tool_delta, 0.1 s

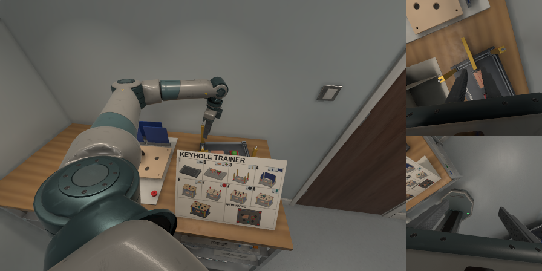R 462 221 22, 0 100 0, 68 0 -74, 128. L 16 536 631, -17 98 5, 31 1 95, 34. Base. Head 47 41. Camera 722, 0 66 75, 100 0 0

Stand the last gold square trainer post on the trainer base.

R500500500500500500500 L492499524506518474500 B500500500
